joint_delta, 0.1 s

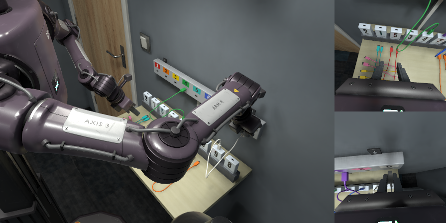R joints 75 23 -80 62 -56 -19 95, 698 -84 217, 44 20 -87, 41 -91 0, 15. L joints 14 64 -75 135 28 -82 -100, 344 222 146, 48 24 -84, 45 -90 0, 36. Torso joints 947. Base. Camera 280 -587 796, 20 75 -63, 97 -26 0

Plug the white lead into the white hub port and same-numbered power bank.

R502492499487502503495486 B500500500
